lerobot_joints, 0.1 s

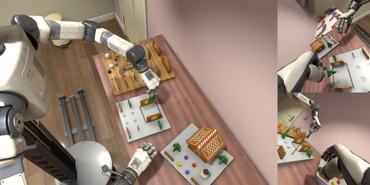R joints -3 51 -26 95 -27 25 67, 490 -227 111, 46 49 -74, 52 53 67, 30, tips 15 24 124, 21 69 126, 4 69 125, -12 70 122, -27 72 109. L joints 52 31 -65 92 64 -55 -9, 564 37 174, 3 -4 -100, -50 86 -4, 0, tips 15 -38 124, 16 -54 126, 6 -44 67, -10 -41 59, -22 -41 54. Torso joints 890. Base. Camera 463 -589 1070, 4 59 -81, 98 -16 -7
{"right_j1.pos": -3.3, "right_j2.pos": 50.9, "right_j3.pos": -26.4, "right_j4.pos": 94.9, "right_j5.pos": -27.2, "right_j6.pos": 25.0, "right_j7.pos": 66.5, "right_grip.pos": 31, "right_thumb_x.pos": 15.0, "right_thumb_y.pos": 24.1, "right_thumb_z.pos": 124.1, "right_index_x.pos": 21.0, "right_index_y.pos": 69.4, "right_index_z.pos": 125.5, "right_middle_x.pos": 4.1, "right_middle_y.pos": 68.9, "right_middle_z.pos": 125.4, "right_ring_x.pos": -12.4, "right_ring_y.pos": 69.7, "right_ring_z.pos": 121.7, "right_little_x.pos": -27.5, "right_little_y.pos": 72.0, "right_little_z.pos": 109.2, "left_j1.pos": 52.3, "left_j2.pos": 31.4, "left_j3.pos": -65.0, "left_j4.pos": 92.4, "left_j5.pos": 63.8, "left_j6.pos": -54.6, "left_j7.pos": -8.6, "left_grip.pos": 0, "left_thumb_x.pos": 14.9, "left_thumb_y.pos": -38.1, "left_thumb_z.pos": 124.2, "left_index_x.pos": 16.2, "left_index_y.pos": -54.1, "left_index_z.pos": 125.8, "left_middle_x.pos": 6.2, "left_middle_y.pos": -43.7, "left_middle_z.pos": 66.9, "left_ring_x.pos": -10.4, "left_ring_y.pos": -41.4, "left_ring_z.pos": 58.9, "left_little_x.pos": -21.6, "left_little_y.pos": -40.6, "left_little_z.pos": 53.7, "t1.pos": 889.6, "forward.pos": 0.0, "left.pos": 0.0, "turn_left.pos": 0.0}

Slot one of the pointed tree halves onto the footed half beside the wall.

{"right_j1.pos": -3.3, "right_j2.pos": 50.9, "right_j3.pos": -26.4, "right_j4.pos": 94.9, "right_j5.pos": -27.1, "right_j6.pos": 25.1, "right_j7.pos": 66.5, "right_grip.pos": 31, "right_thumb_x.pos": 15.1, "right_thumb_y.pos": 23.6, "right_thumb_z.pos": 124.5, "right_index_x.pos": 21.0, "right_index_y.pos": 68.8, "right_index_z.pos": 125.7, "right_middle_x.pos": 4.1, "right_middle_y.pos": 68.9, "right_middle_z.pos": 125.4, "right_ring_x.pos": -12.5, "right_ring_y.pos": 70.2, "right_ring_z.pos": 121.8, "right_little_x.pos": -27.4, "right_little_y.pos": 72.2, "right_little_z.pos": 109.2, "left_j1.pos": 55.4, "left_j2.pos": 24.5, "left_j3.pos": -66.6, "left_j4.pos": 84.0, "left_j5.pos": 71.5, "left_j6.pos": -54.9, "left_j7.pos": -21.1, "left_grip.pos": 0, "left_thumb_x.pos": 15.9, "left_thumb_y.pos": -45.0, "left_thumb_z.pos": 122.3, "left_index_x.pos": 17.1, "left_index_y.pos": -46.4, "left_index_z.pos": 123.2, "left_middle_x.pos": 6.1, "left_middle_y.pos": -43.6, "left_middle_z.pos": 66.7, "left_ring_x.pos": -10.6, "left_ring_y.pos": -41.6, "left_ring_z.pos": 58.5, "left_little_x.pos": -21.2, "left_little_y.pos": -40.6, "left_little_z.pos": 53.8, "t1.pos": 889.2, "forward.pos": 0.0, "left.pos": -0.2, "turn_left.pos": 0.0}
